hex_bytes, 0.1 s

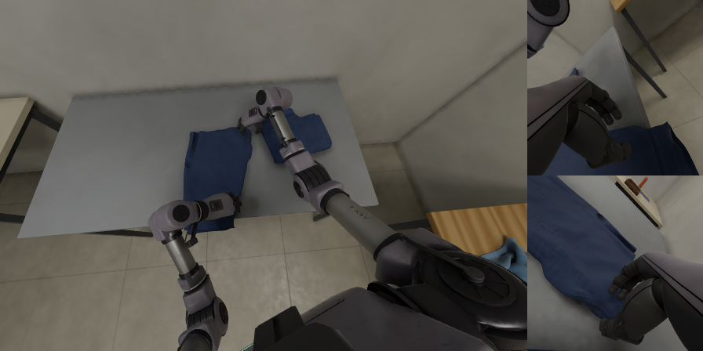R -57 668 471, -5 100 8, -100 -5 -5, 38, tips 15 21 124, 23 73 126, 5 73 125, -13 74 121, -34 74 109. L -131 660 114, -1 99 14, -95 3 -30, 36, tips 15 -21 124, 23 -72 125, 5 -73 125, -13 -72 121, -33 -73 109. Base. Head -25 69. Camera 726, 0 93 36, 100 0 0

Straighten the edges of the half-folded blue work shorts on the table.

80C81C80C7F38017F69B780080080080080080080080080080080080080080080080B7BD82D80F8208229FC800800800800800800800800800800800800800800800800800800800800
